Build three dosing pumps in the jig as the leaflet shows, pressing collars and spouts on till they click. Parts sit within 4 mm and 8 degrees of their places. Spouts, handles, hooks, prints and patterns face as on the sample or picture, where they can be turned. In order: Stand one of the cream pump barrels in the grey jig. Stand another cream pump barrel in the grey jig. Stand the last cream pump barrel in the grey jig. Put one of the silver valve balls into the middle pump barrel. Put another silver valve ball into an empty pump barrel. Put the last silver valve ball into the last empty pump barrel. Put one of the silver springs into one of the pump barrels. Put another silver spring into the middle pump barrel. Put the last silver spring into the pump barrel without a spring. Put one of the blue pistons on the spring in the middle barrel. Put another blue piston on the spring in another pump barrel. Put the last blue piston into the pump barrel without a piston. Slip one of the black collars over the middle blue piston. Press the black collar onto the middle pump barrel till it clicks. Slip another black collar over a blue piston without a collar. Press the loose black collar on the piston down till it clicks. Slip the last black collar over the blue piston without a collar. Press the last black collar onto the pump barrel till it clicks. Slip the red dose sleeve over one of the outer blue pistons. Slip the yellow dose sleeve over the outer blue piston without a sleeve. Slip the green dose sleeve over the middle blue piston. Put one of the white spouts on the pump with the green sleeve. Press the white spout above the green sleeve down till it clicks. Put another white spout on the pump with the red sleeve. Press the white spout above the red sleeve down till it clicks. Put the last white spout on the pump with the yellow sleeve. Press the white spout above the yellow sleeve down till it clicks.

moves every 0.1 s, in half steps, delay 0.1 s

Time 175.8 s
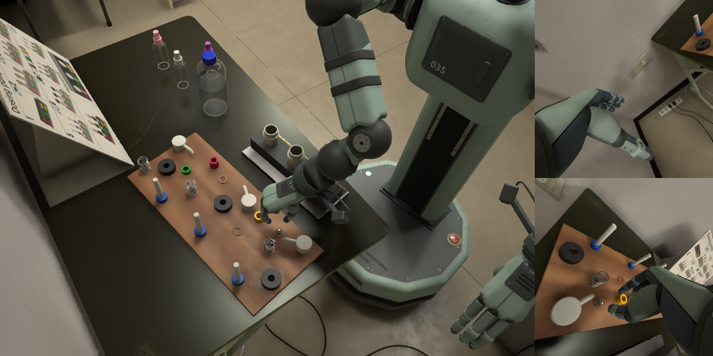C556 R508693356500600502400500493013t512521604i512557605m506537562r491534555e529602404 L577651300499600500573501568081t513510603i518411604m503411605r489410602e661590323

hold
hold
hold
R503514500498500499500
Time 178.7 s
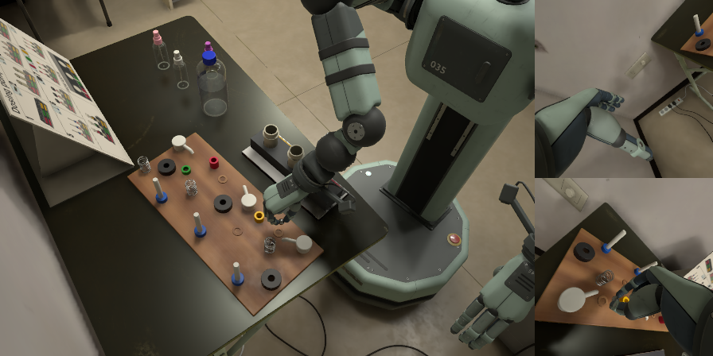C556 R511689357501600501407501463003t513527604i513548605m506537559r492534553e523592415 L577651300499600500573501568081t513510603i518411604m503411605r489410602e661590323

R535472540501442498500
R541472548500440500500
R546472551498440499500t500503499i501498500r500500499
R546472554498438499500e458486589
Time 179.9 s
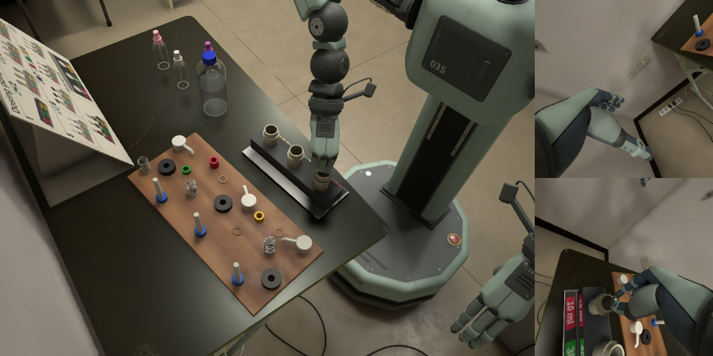C556 R532678380502600501496501400003t513527604i514549606m506537559r492534552e506588456 L577651300499600500573501568081t513510603i518411604m503411605r489410602e661590323

hold
hold
R500504503
R499510504
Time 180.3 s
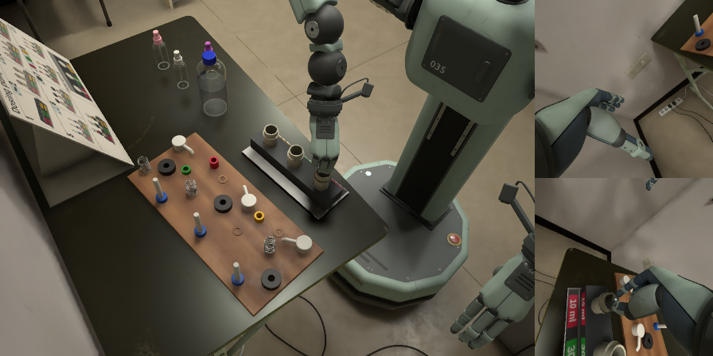C556 R532678380501600501497501400003t513527604i514549606m506537559r492534552e506589456 L577651300499600500573501568081t513510603i518411604m503411605r489410602e661590323

hold
R499502502
hold
R502500501
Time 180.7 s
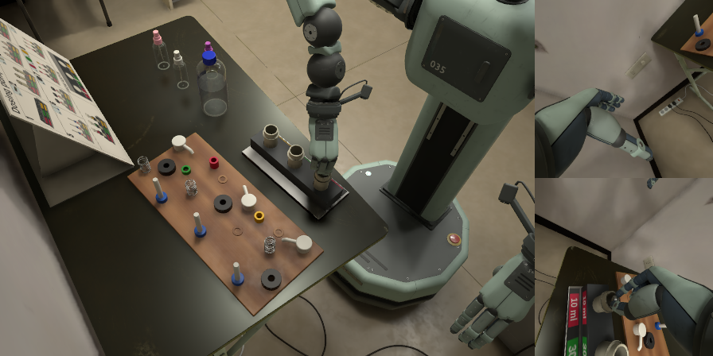C556 R532680380501600501497501400003t513527604i514549606m506537559r492534552e505589455 L577651300499600500573501568081t513510603i518411604m503411605r489410602e661590323

Rt501502500i500498499
Rt500501500i500499500
Rt500499500i500501500
hold
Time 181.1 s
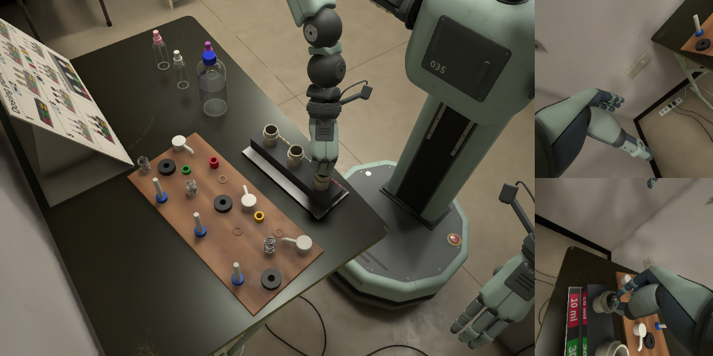C556 R532680380501600501497501400004t513527604i514550606m506537559r492534552e505589455 L577651300499600500573501568081t513510603i518411604m503411605r489410602e661590323

Rt500499500i500501500
Rt500499500i500502500
Rt500496500i499505500m500500501r500500501
Rt500495500i499506500m500500502r500500502
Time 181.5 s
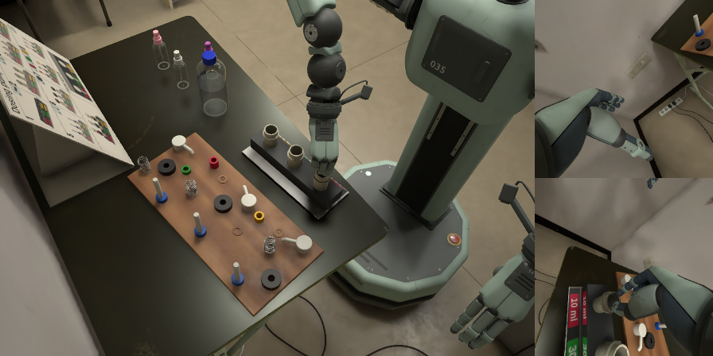C556 R532680380501600501497501400007t513525604i514552606m506537560r492534552e505589455 L577651300499600500573501568081t513510603i518411604m503411605r489410602e661590323

Rt500497500
Rr500500502
R500498503m499500501
R500492503
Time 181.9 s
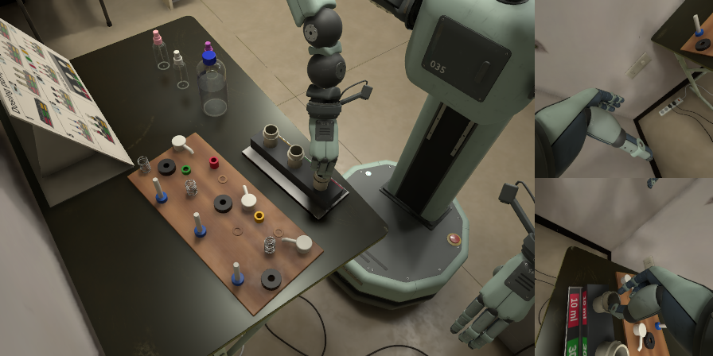C556 R532680380501600501497501400012t513522604i513556606m506537561r492534555e505589455 L577651300499600500573501568081t513510603i518411604m503411605r489410602e661590323

R500484503
R502480501
R502482501i500500499
hold
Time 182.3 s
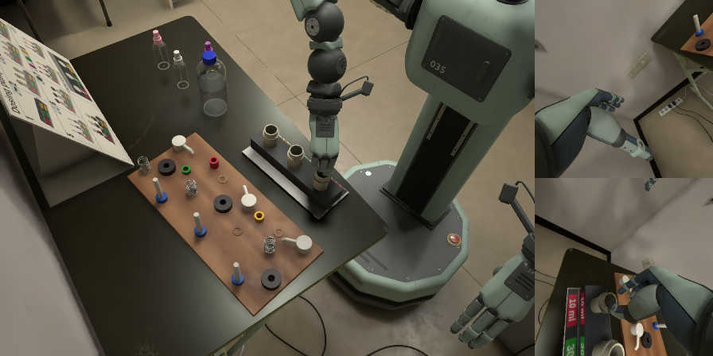C556 R532676380501600501497501400012t513522604i513556606m505537562r492534555e506587457 L577651300499600500573501568081t513510603i518411604m503411605r489410602e661590323

R500496503
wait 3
Rt500497501i500505502m500500504
Rt500487502i501513502m499503519
Rt500476501i504524501m499522537
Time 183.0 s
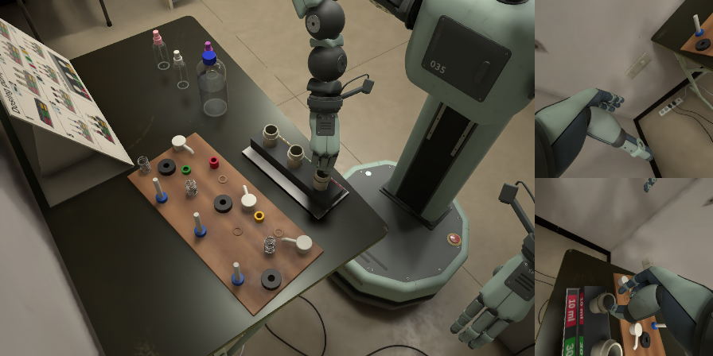C556 R532676380501600501497501400015t512520605i513559606m505537565r492534555e506587457 L577651300499600500573501568081t513510603i518411604m503411605r489410602e661590323

Rt500472498i506526498m500544537
Rt500479497i504518497m501545523
Ri503509497m501533506
Rm501516500
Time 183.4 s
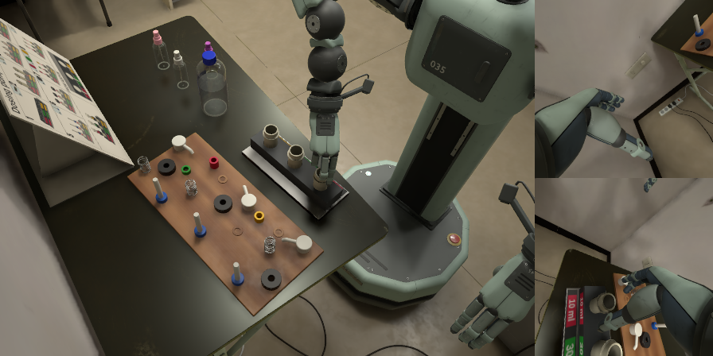C556 R532676380501600501497501400078t513492604i518586605m505579606r492534555e506587457 L577651300499600500573501568081t513510603i518411604m503411605r489410602e661590323

hold
hold
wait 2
R497492495t500507501i500493501m500498500
R487488485t500510501i500489501m500494500
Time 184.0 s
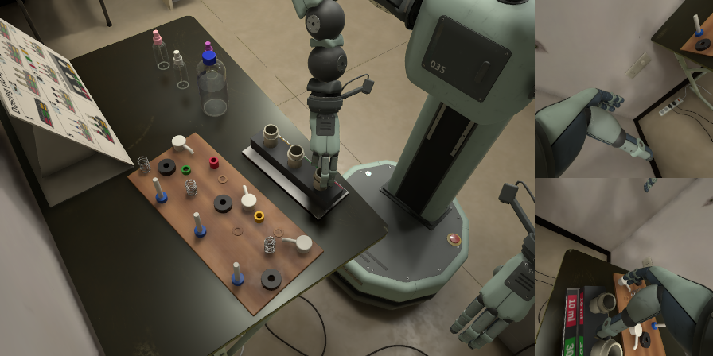C556 R532676380501600501497501400081t512489603i520589604m505589605r492534555e506587457 L577651300499600500573501568081t513510603i518411604m503411605r489410602e661590323

R468498463t500512501i500487501m500491500
R454514441t500512500i500489500m500489500
R443522427t500511500i500489500m500489500e489532446
R438524423502500501500t500512500i500489500m500489500e492534443
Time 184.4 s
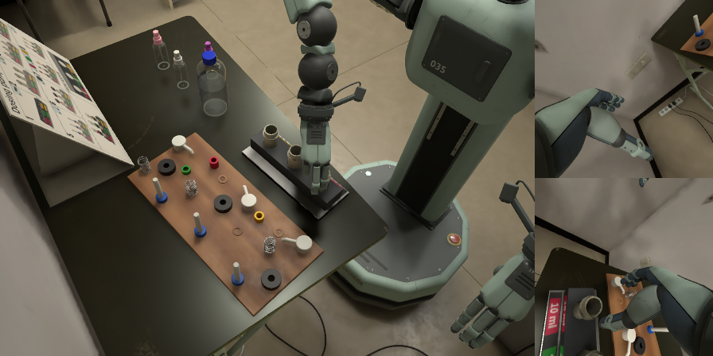C556 R524677370501600501497501400059t513504604i520573605m505579605r492534555e505590450 L577651300499600500573501568081t513510603i518411604m503411605r489410602e661590323

R436524422t500507500i500494500m500489500
R438524423t500506500i500495500m500489500
R442524429t500504500m500495500
R450526438t500499500i501500500m500499500
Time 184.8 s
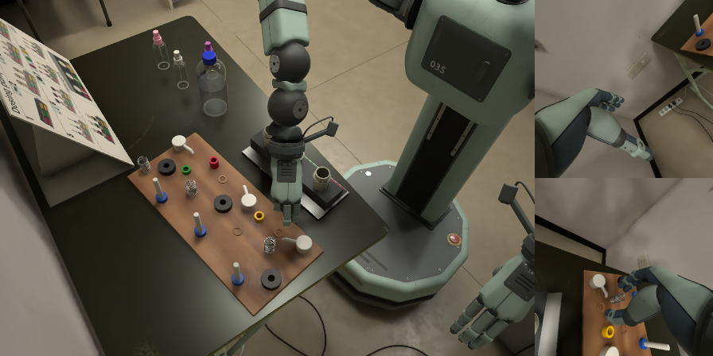C556 R510682354501600502497503400039t513514604i520564605m505565605r492534555e505597437 L577651300499600500573501568081t513510603i518411604m503411605r489410602e661590323

R466528458t500507499i500496500m500497499
R484528482t500501500i500499500m500498500
R495516496t500504500i500498500m500497500
R499504502t500499500i500501500m500500501
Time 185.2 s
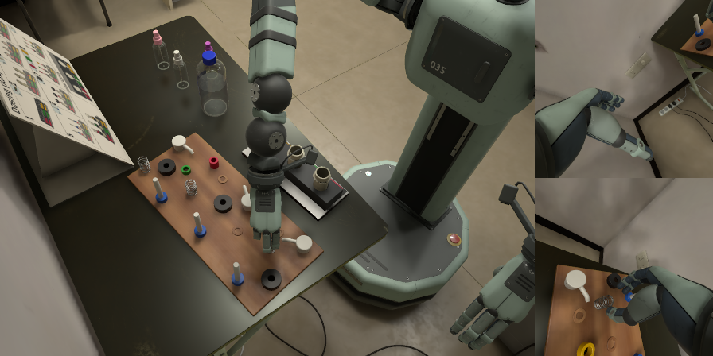C556 R504689346501600502497502400033t513517604i520562605m505563605r492534555e506602431 L577651300499600500573501568081t513510603i518411604m503411605r489410602e661590323

R500498503499500502500t500499500
hold
hold
R502516501
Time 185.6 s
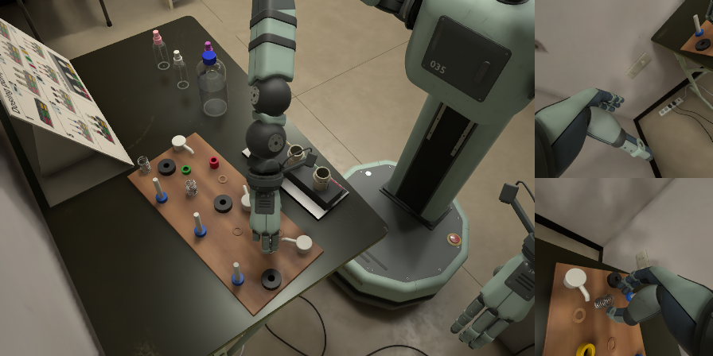C556 R504689346500600502497502400034t512516604i520563605m505563606r492534555e506602431 L577651300499600500573501568081t513510603i518411604m503411605r489410602e661590323

R502532501499500502500
R502536501
R500530503
R500516503
